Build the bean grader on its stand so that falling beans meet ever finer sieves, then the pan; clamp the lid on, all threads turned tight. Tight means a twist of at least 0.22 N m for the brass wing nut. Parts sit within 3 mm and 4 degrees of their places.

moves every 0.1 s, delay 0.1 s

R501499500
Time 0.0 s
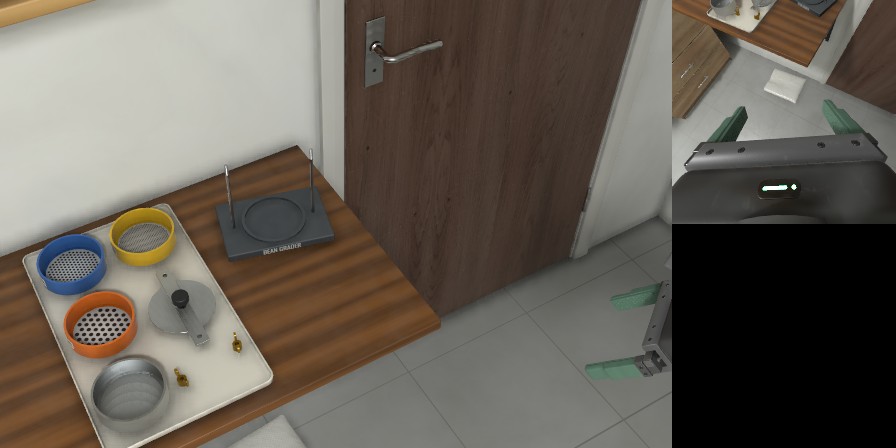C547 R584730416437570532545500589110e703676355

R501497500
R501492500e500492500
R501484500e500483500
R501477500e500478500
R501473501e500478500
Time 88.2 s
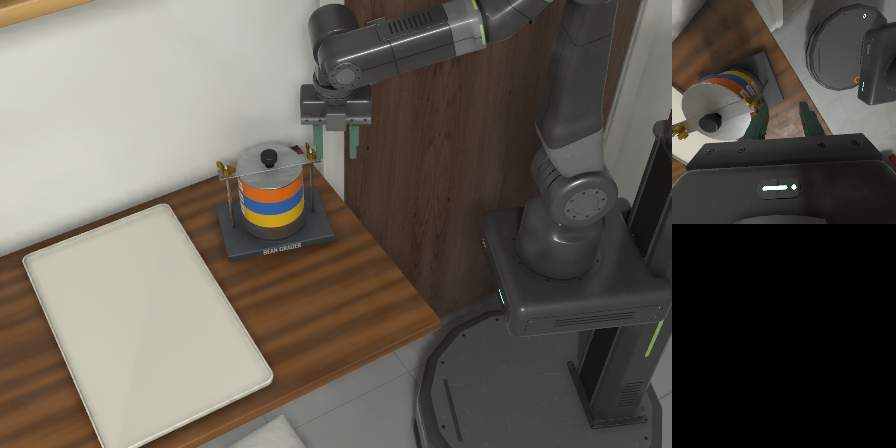C547 R498745520500600500600500501044e584653517

R483500501
R486500506
R492500516
R498500525
R503500524
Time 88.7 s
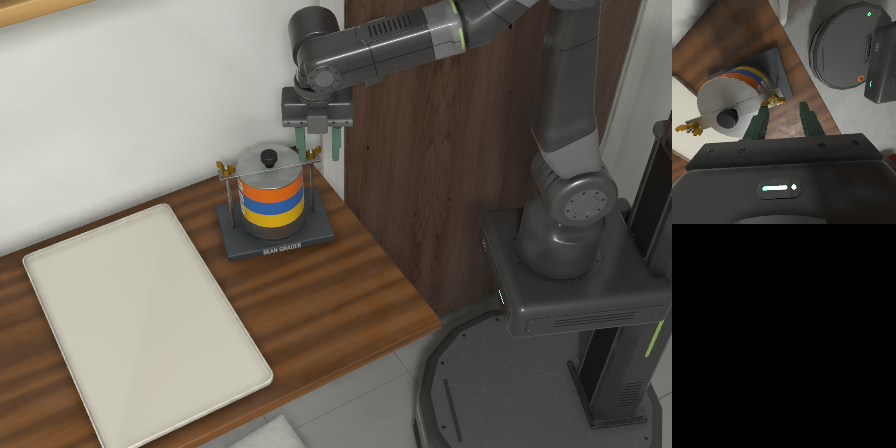C547 R491746520500600500600500501044e577654516

R506500515
R497501498
R487502485
R488502486
hold
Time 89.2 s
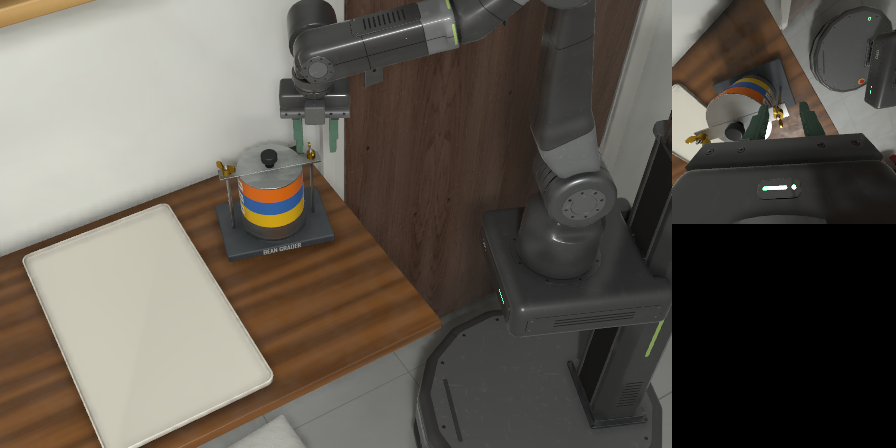C547 R489746524500600500600500501044e575654517

hold
hold
R501500500500500500460
R501500500500500500460
R501500500500500500460
hold
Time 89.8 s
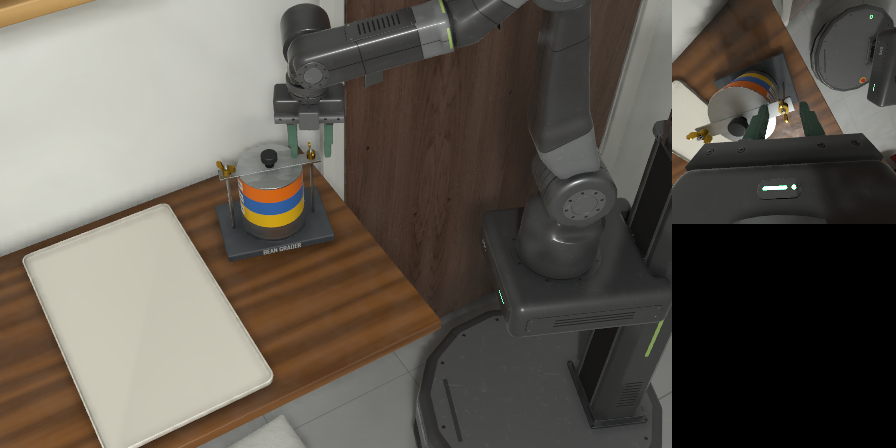C547 R488747523500600500600500501044e574655516

R500499500500500500466
R501499500
R501499500500503500500
R501499500500515500500
R501499500500528500500
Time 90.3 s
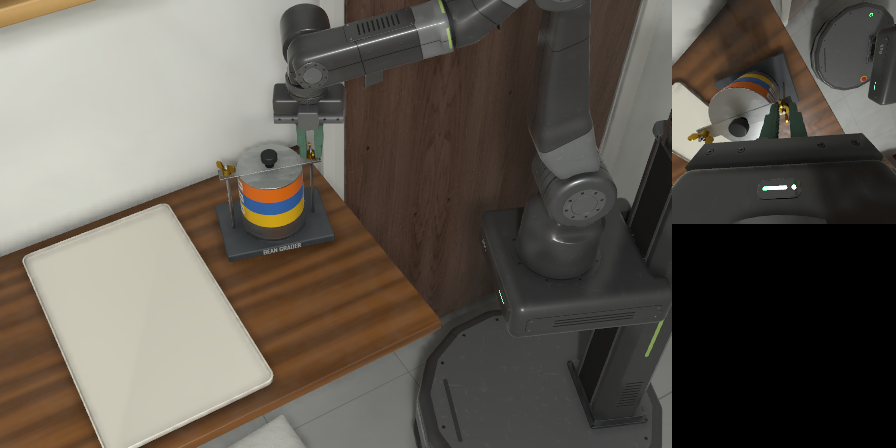C547 R488747523500600500600500496013e574655516

R501499500500534500500
R501499500500536500500
R501499500500536500500
R501499500500536500500
R501499500500536500500
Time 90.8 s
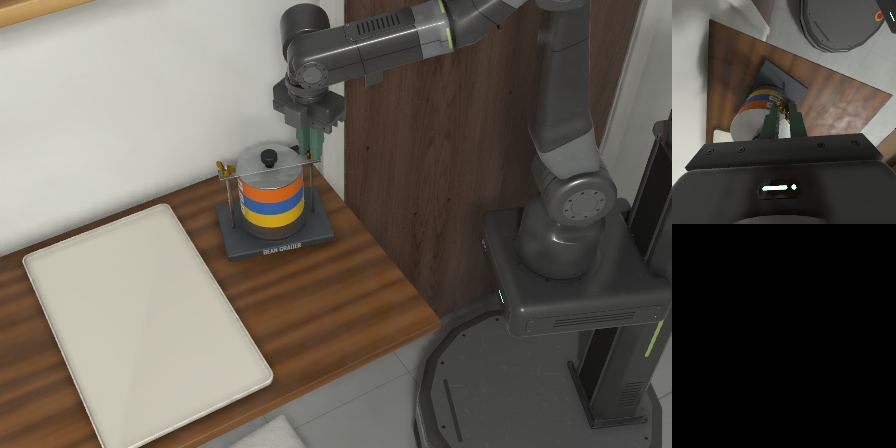C547 R488747523500600500578500437013e574655517

R501499500500536500500
R501499500500536500500
R501499500500536500500
R501499500500536500500
R501499500500536500500
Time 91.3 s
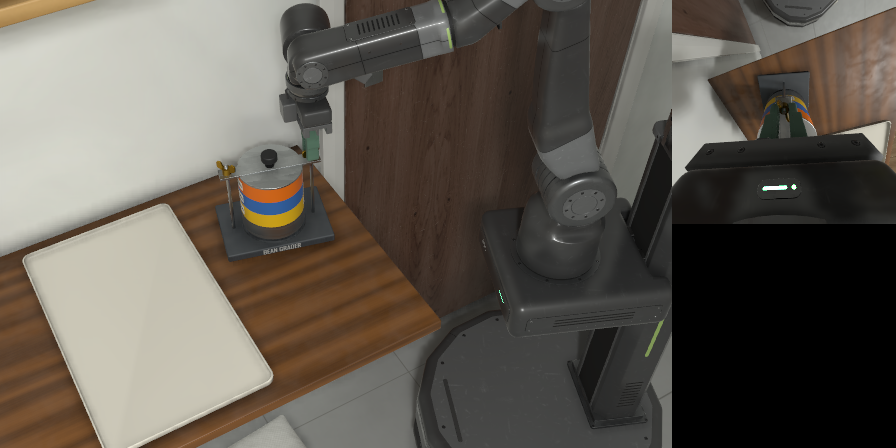C547 R488747523500600500522500402013e574655517

R501499500500536500500
R501499499500537500500
R501499499500537500500
R501499499500536500500
R501499499500536500500
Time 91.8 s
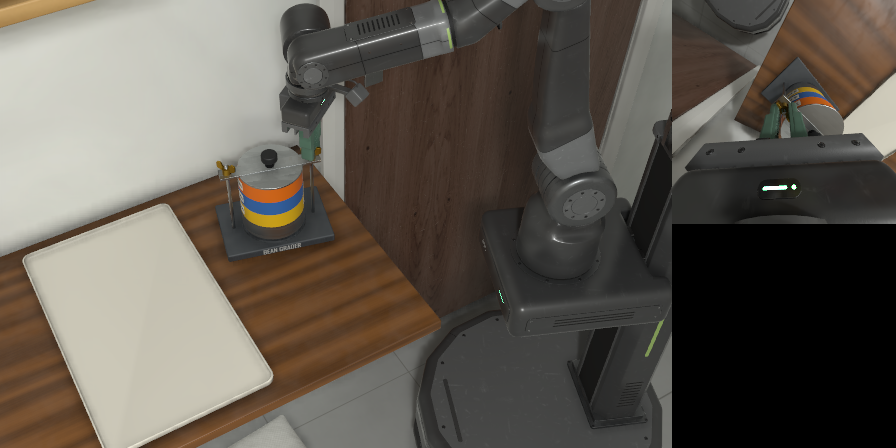C547 R488747523500600500456500410013e574655516

R501499499500537500500
R501499499500538500500
R501499499500536500500
R501499500500528500500
R501499500500519501500
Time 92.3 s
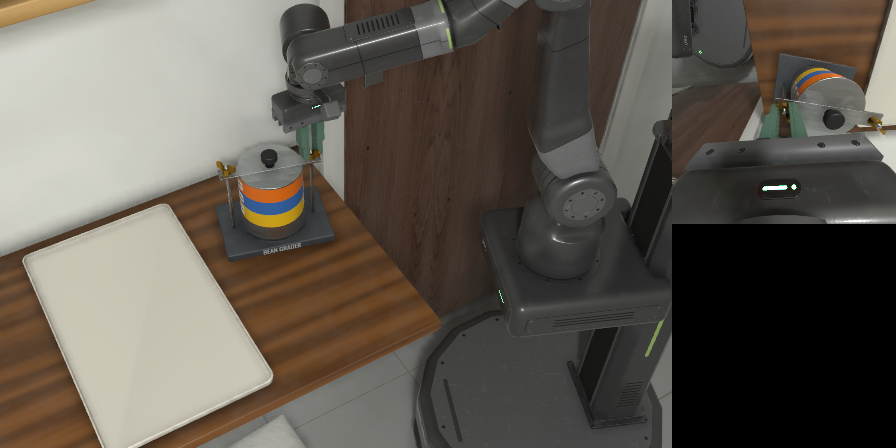C547 R488747523500600500414500450013e574655516

R501499499500515501500
R501499499500514500500
R501499499500514500500
R501499499500515500500
R501499500500515500500
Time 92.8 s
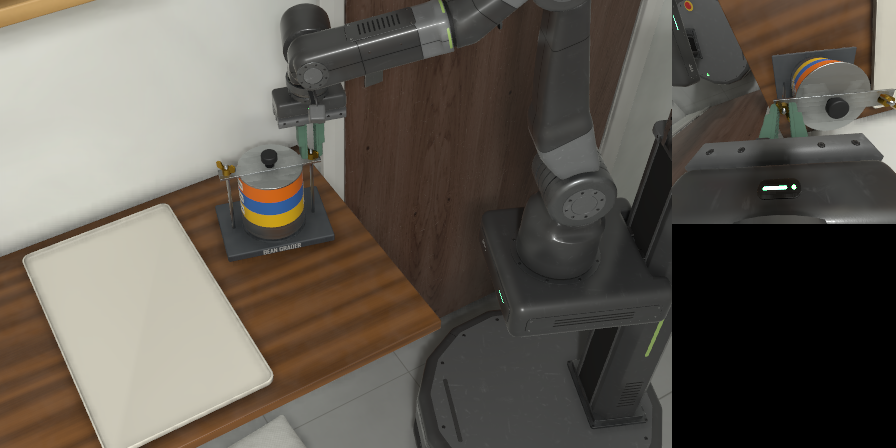C547 R488747523500600500403500476014e574655516

R501499500500515500500
R501499499500515500500
R501499499500515500500
R501499499500515500500
R501499500500514500500
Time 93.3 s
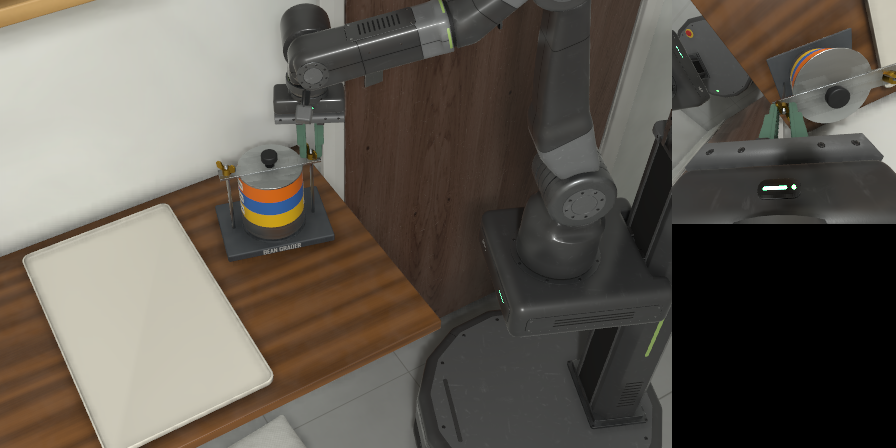C547 R488747523500600500400500498014e574655516

R501499500500510500500
R501499500500506500500
hold
hold
R501499499500504500534
hold
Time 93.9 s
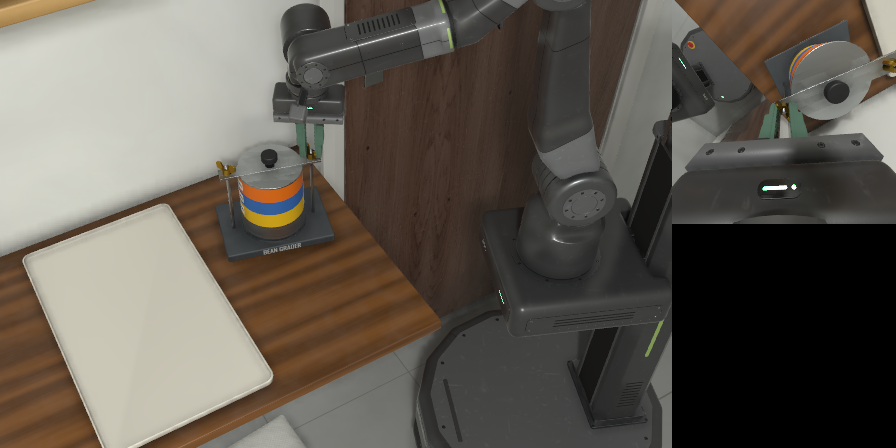C547 R488747523500600500400500506014e574655517

hold
hold
hold
hold
hold
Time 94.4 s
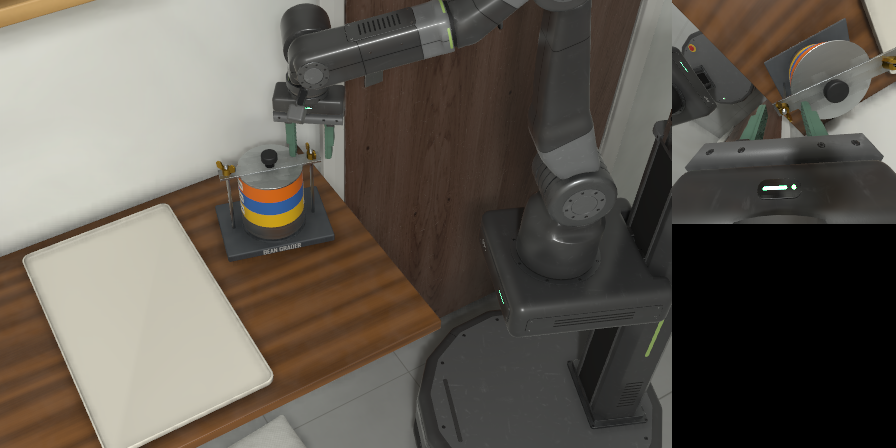C547 R488746523500600500400500509048e574654516

hold
R498486500500490500500
R492474498500479500500
R475478493500472500500
R458490489500469500500
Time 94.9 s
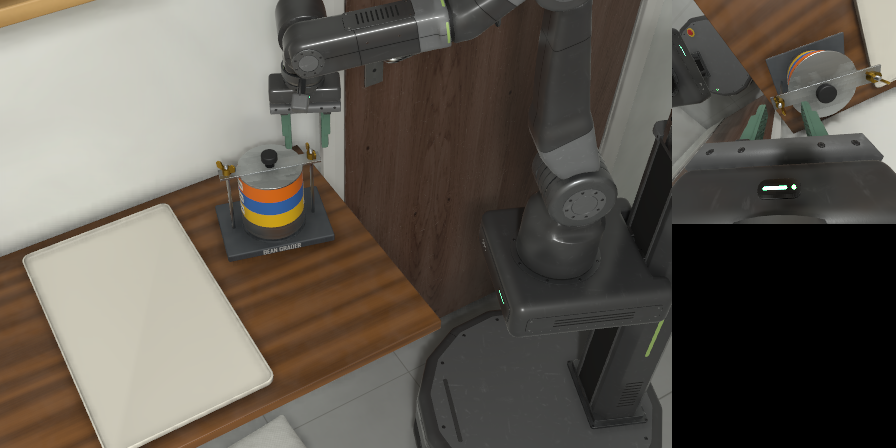C547 R485740522500600500401500489048e574654516

R449498487500468500500
R448500486500469500500
R451503487500469500500
R457508488500469500500
R473517493499473501500
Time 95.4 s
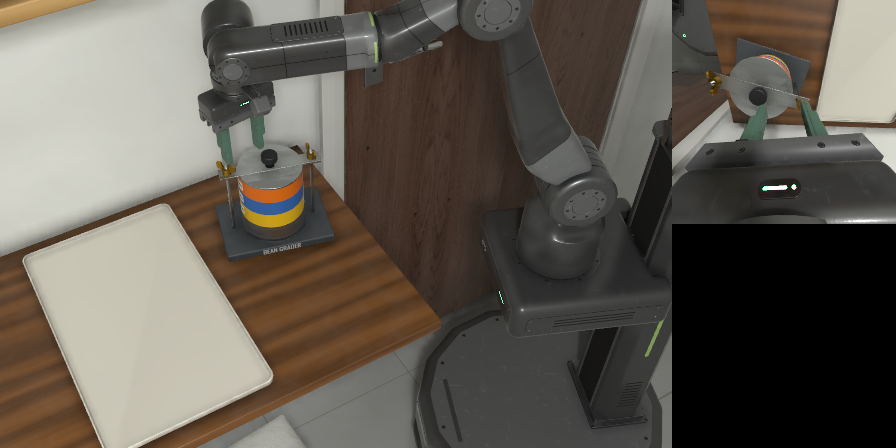C547 R458740514501600500424501435048e551663512

R490523497499479501500
R500515500500488501500
hold
R501500500
R501500500500500500500
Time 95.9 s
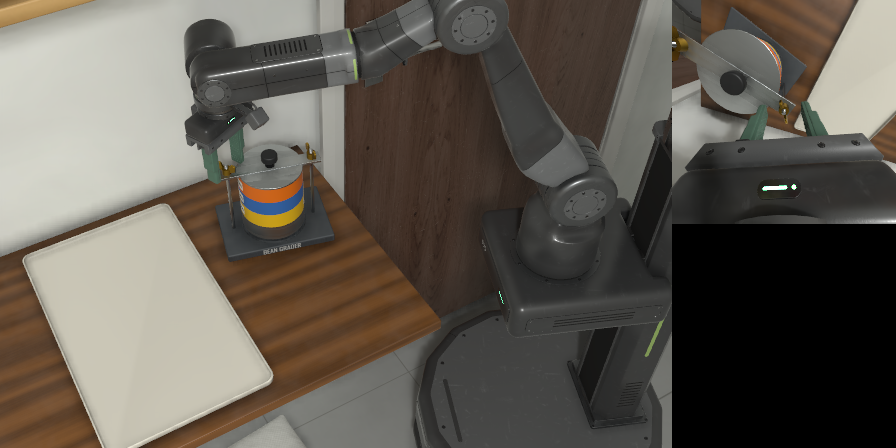C547 R453747513500600500443500418048e544668511

R501500500500500500460
R501499500500500500460
R501499500500500500460
hold
hold
R501499500500500500472
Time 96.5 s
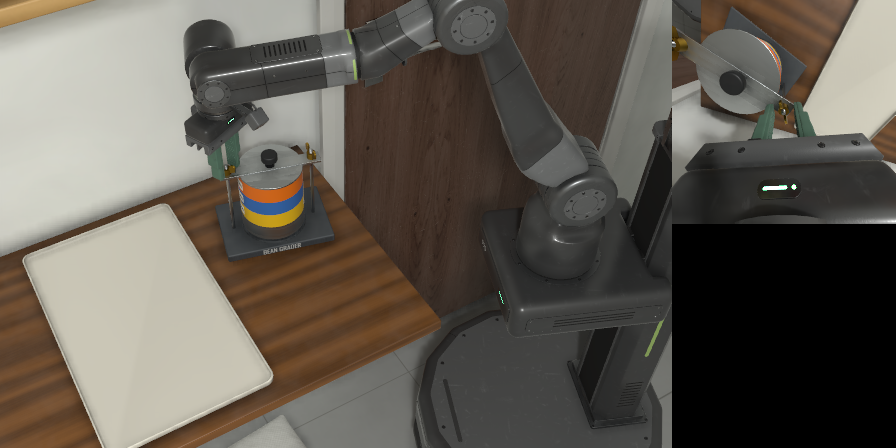C547 R453747513500600500443500418017e543668511

hold
hold
R501499500500502500500
R501499500500514500500
R501499500500527500500
R501499500500532501500
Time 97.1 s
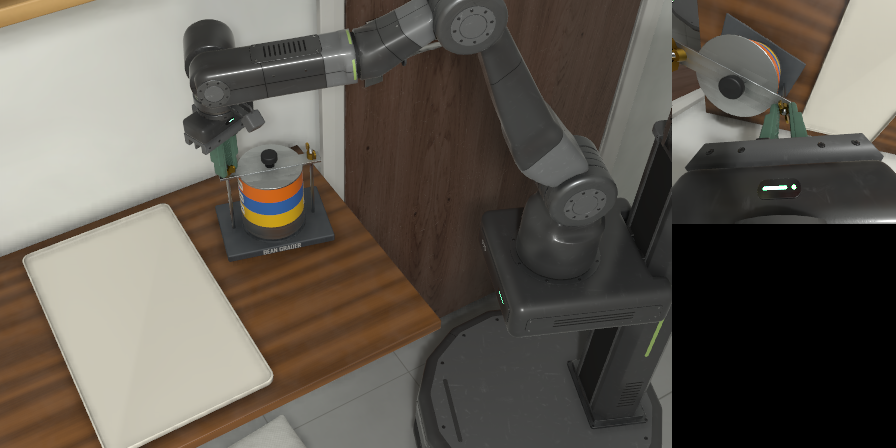C547 R453747513501600500432500427013e543668511

R501499500500533501500
R501499500500534500500
R501499500500534500500
R501499500500534500500
R501499500500535500500
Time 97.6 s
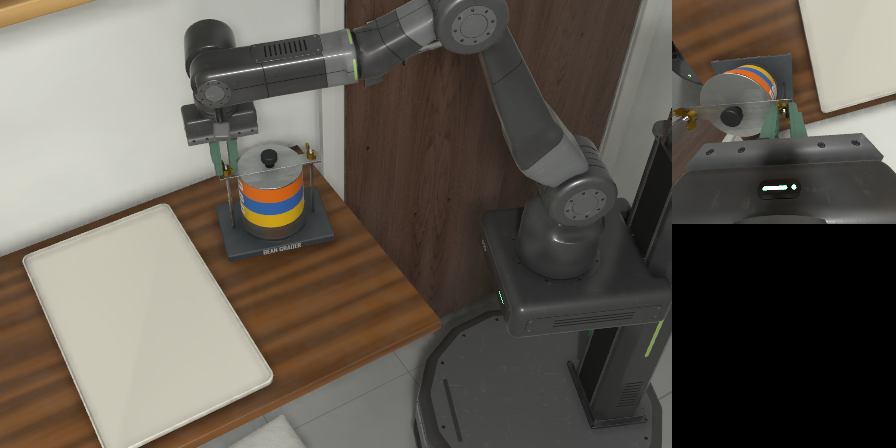C547 R453747513500600500402500479013e544668511

R501499500500535500500
R501499500500534500500
R501499500500534500500
R501499500500535500500
R501499500500535500500
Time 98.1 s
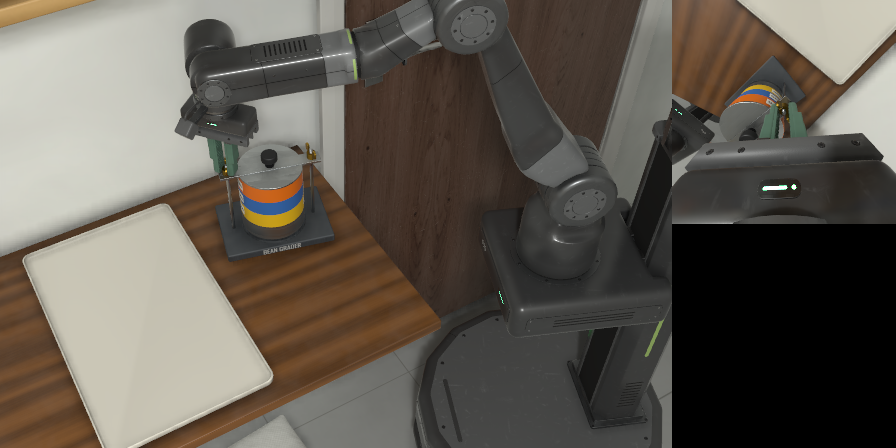C547 R453747513500600500408500540013e544668511

R501499500500535500500
R501499500500535500500
R501499500500535500500
R501499500500535500500
R501499500500533500500
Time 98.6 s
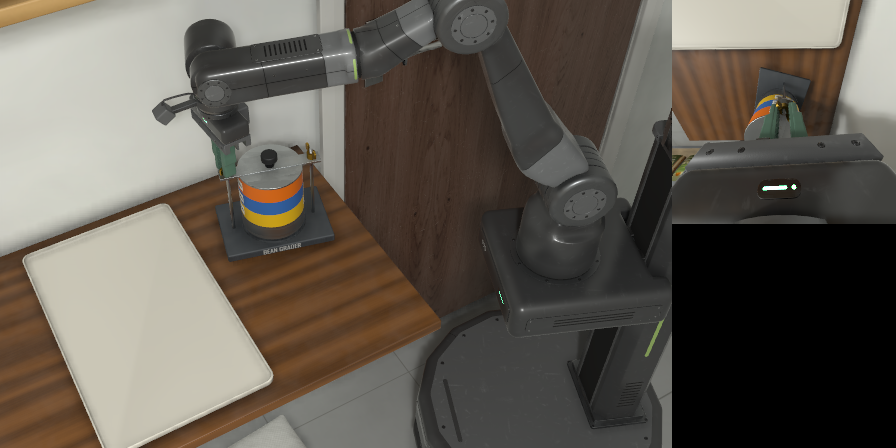C547 R453747513500600500449500586013e544668511

R501499500500522500500
hold
hold
hold
R501499500500502500534
hold
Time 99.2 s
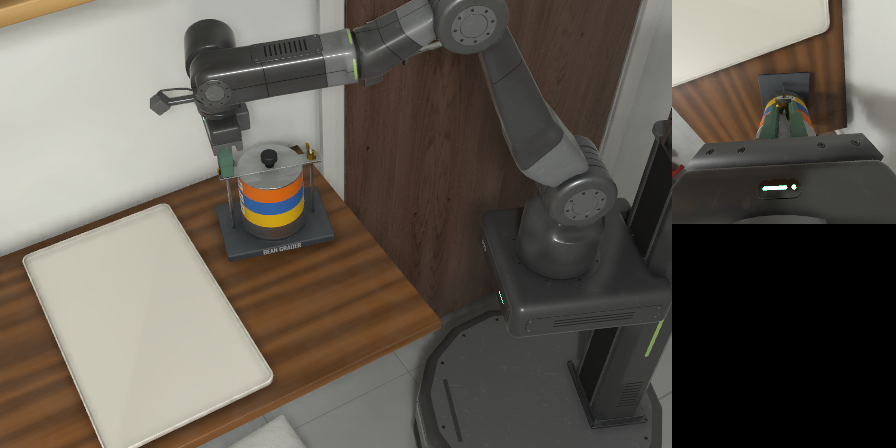C547 R453747513500600500470500595014e544668511

hold
hold
hold
hold
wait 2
R501484500500500500505
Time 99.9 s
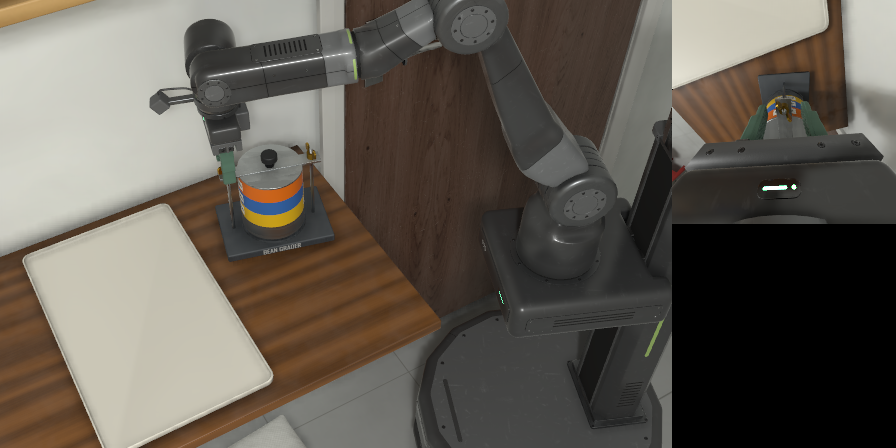C547 R453747513500600500471500596048e544668511

R504469500500500500512
R518463501
R533466502500500500518
R545474502500499500500
R547483502500499500504
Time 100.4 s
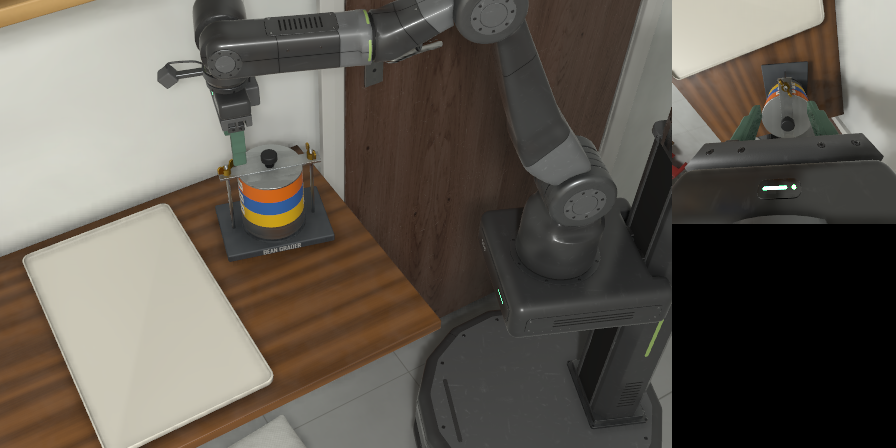C547 R460733514500600500472500596066e552663512

R531492502
R511497501
hold
hold
hold
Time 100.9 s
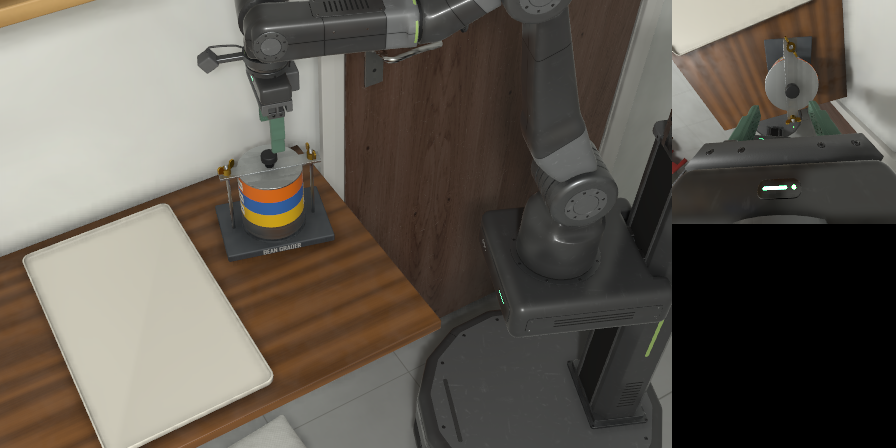C547 R473729514500600500471500596070e565657514

hold
R510498500497493508500
R520495499493486517500
R530491498489480523500
R533491496486477526500
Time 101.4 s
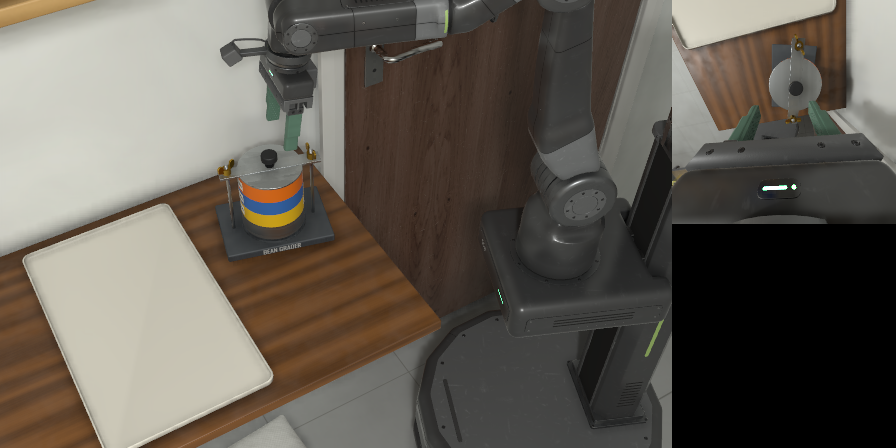C547 R478727514484598491457501591070e575654516

R535490496483476526500
R536489495481477524500
R532490495482479520500
R525491495485483515500
R514494496491490508500
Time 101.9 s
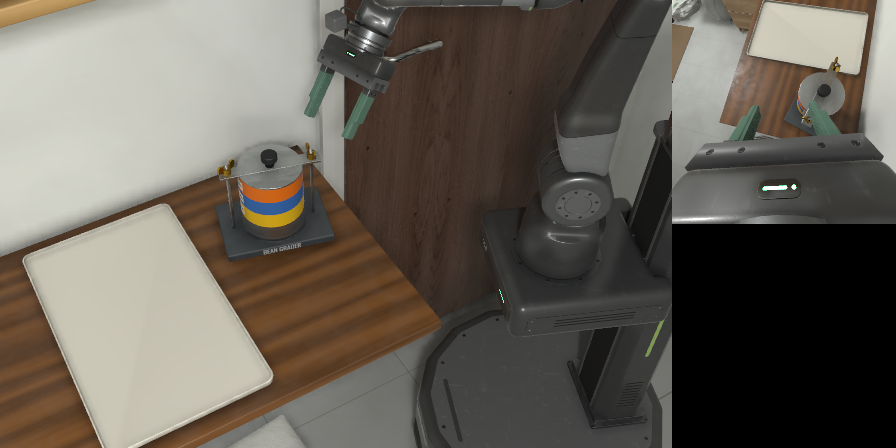C547 R496722512457575450424500565070e607652519

hold
hold
R500500500500499500500
hold
hold
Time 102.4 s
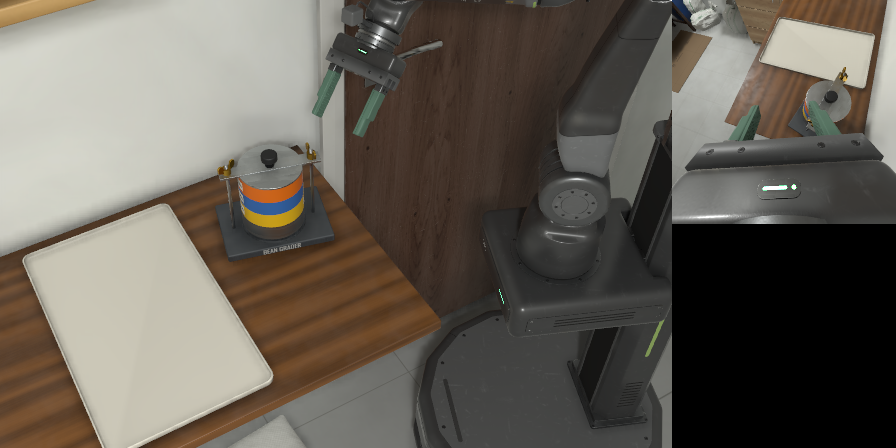C547 R499721511457571443420500560070e609652518

hold
hold
hold
hold
hold
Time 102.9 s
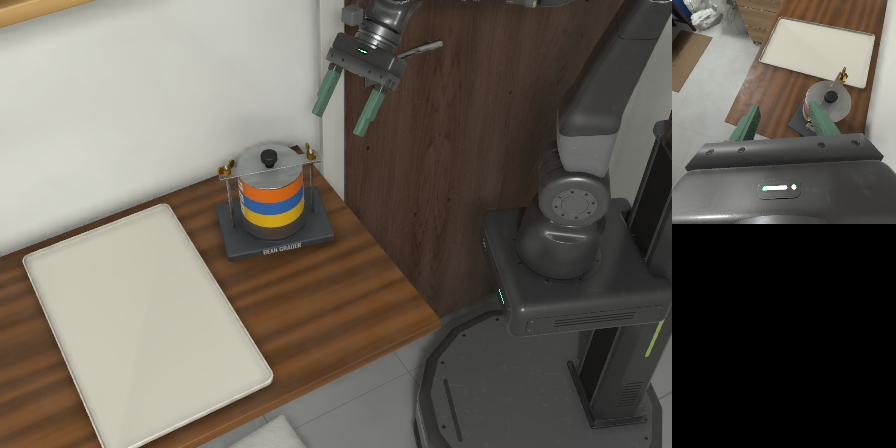C547 R499721511457571444420500560070e609652518

hold
hold
hold
hold
hold
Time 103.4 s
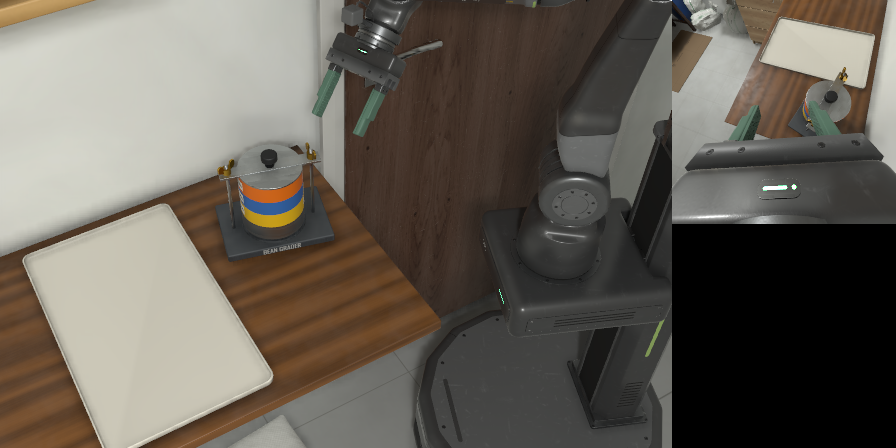C547 R499721511457571444420500560070e609652518

done
